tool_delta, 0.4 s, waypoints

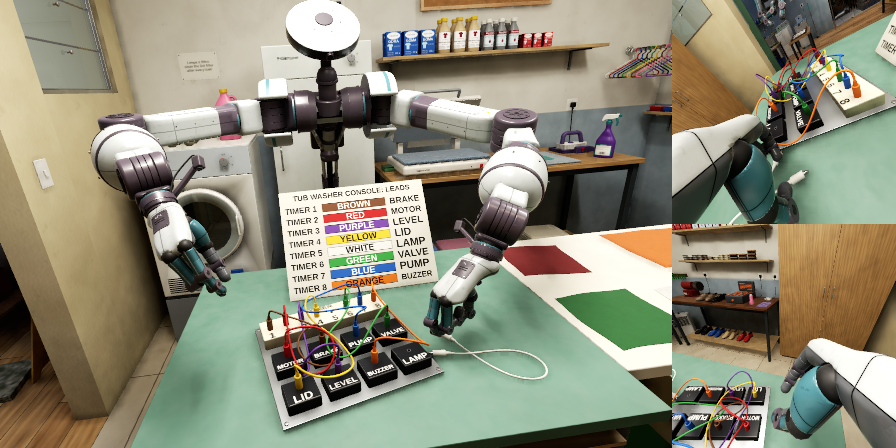R -234 316 589, 50 86 6, 11 1 -99, 14, tips 22 33 153, 23 82 155, 9 54 93. L 216 501 654, 1 100 0, 81 -1 58, 21, tips 24 -29 134, 25 -87 135, 8 -54 93. Base. Camera 536, -2 35 94, 100 7 0

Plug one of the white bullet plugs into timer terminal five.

R500500500500500500499t500500500i500500500m500500500 L500500505500500500499t500500500i500500500m500501499 B500500500
